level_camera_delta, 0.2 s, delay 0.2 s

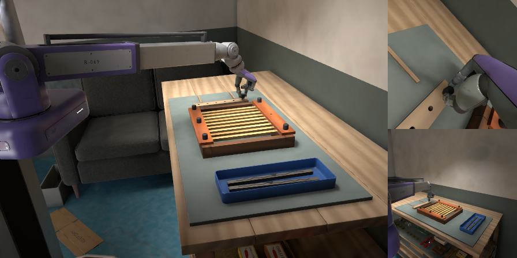R 189 463 1369, -14 99 2, 92 12 38, 0, tips 15 34 122, 16 60 122, 7 33 79, -8 30 72, -16 31 63. Base. Camera 521, -3 41 91, 100 7 0

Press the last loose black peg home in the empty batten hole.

R501489499t503523490i503480493m500499494r500499494l500499496 B500500500
